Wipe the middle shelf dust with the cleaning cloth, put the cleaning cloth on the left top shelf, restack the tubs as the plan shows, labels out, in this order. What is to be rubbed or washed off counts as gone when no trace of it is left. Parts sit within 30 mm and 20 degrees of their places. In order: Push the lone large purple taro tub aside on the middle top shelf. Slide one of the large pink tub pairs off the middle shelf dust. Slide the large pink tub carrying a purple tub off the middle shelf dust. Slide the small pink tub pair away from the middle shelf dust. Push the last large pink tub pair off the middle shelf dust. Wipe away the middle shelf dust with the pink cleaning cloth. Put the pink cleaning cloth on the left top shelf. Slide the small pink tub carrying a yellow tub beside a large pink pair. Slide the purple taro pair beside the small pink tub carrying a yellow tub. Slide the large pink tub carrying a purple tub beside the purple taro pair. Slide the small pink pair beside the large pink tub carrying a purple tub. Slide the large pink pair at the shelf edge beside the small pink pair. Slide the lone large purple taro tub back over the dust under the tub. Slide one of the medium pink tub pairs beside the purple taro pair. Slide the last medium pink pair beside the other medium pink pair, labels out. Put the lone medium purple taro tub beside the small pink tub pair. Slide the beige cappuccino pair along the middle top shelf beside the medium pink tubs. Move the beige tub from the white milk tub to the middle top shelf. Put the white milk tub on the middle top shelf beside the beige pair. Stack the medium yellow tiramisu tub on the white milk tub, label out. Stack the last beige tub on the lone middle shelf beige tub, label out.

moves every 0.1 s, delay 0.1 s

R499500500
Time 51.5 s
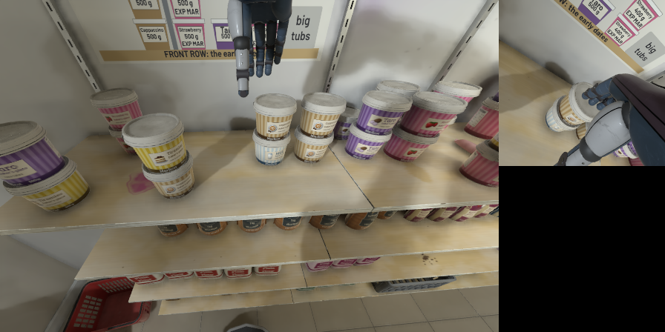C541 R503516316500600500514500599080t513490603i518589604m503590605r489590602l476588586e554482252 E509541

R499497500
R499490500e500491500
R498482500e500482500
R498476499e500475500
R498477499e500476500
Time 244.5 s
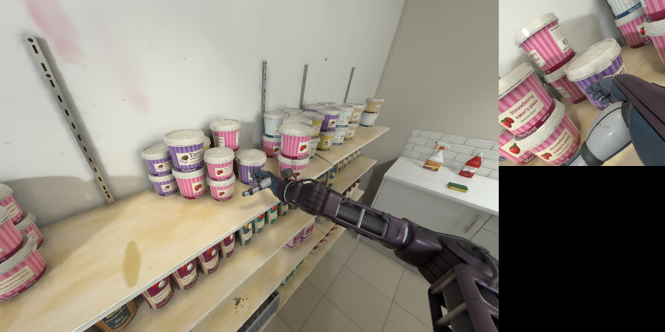C528 R503571359405528515516500599080t513479598i518600597m503601598r489603594l476596580e595575295 E489528

R512452505501494501500t499494494m500506496r500504497l499504496
R502460513500493501500l499504496e497474506
R498472514500494501500
R498485509500496501500
R499494502
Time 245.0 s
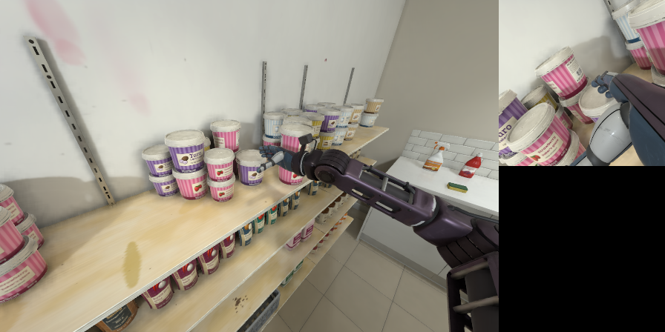C528 R508553362404527507507500600080t512470591i518608591m503609592r489609589l475603572e598563294 E489528

hold
hold
hold
B497497500
B488490499
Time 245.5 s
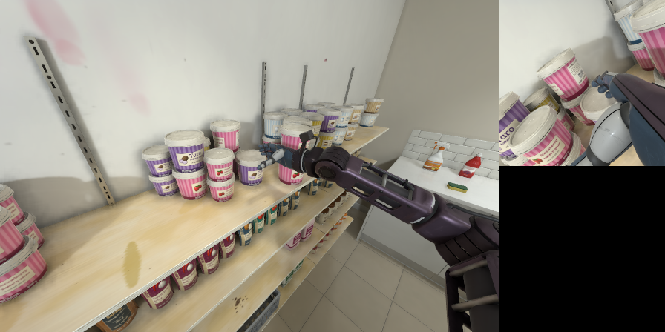C528 R508552362404526506507500600080t512470591i518608591m503610592r489609589l475603572e597562295 E489528

B476479499
B465470498
B459464497
B457463497
B460466498
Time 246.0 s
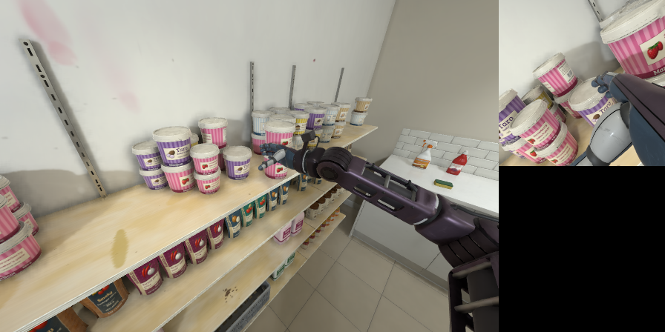C528 R508552362404526507507500600080t512470591i518608591m503610592r489609589l475603572e595562296 E489528

B469473498
B481483499
hold
hold
hold
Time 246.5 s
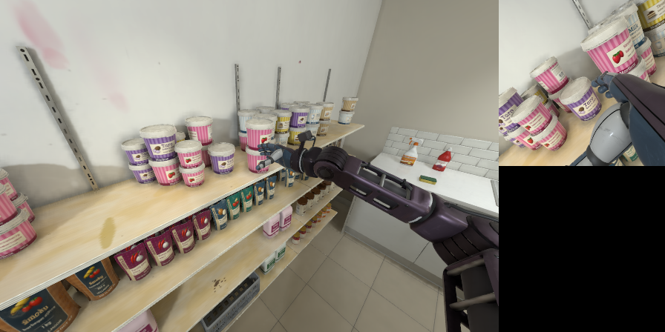C528 R507552363404526506507500600080t512470591i518608591m503610592r489609589l475603572e595562296 E489528

hold
hold
hold
hold
hold
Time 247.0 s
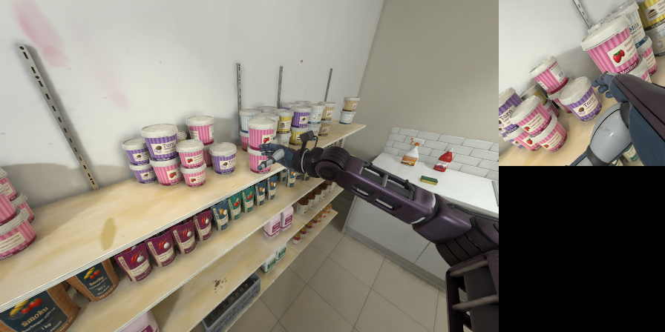C528 R508552362404526507507500600080t512470591i518608591m503610592r489609589l475603572e597562295 E489528

R496500500
hold
hold
R505504505500502500500
R511509513500505501500
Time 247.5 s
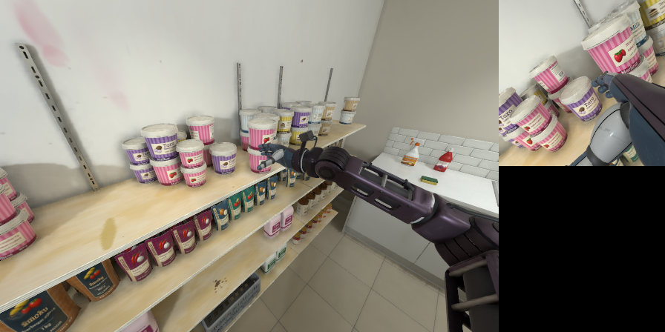C528 R508552362404526506507500600080t512470591i518608591m503610592r489609589l475603572e597562295 E489528

R519517525501509502500
R524522533501511502500
R528525538501513503500
R529526540501514503500
R530527540501514503500
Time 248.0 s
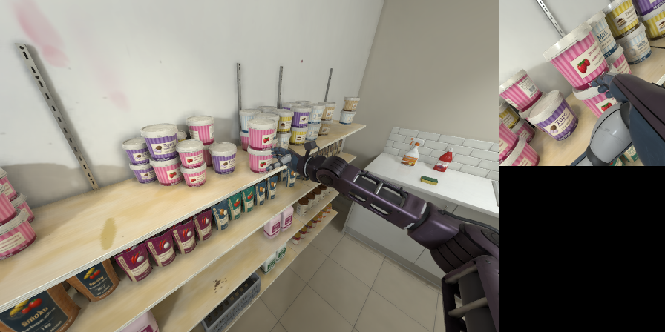C528 R519562377405523522523500597080t512470591i518608591m503610592r489610589l475603572e597566294 E489528

R530526540501514502500
R528525538501513502500
R525522535501512503500
R520518528500510502500
R514513519500508502500
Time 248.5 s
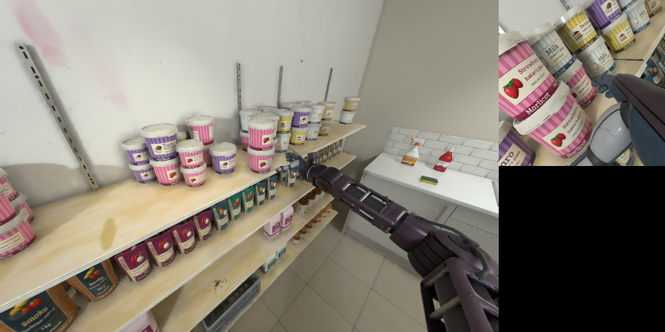C528 R532574397411518541542500591080t512470591i518608591m503610592r489610589l475603572e592574298 E489528

R507506510
hold
hold
hold
hold
R490501502500503500500
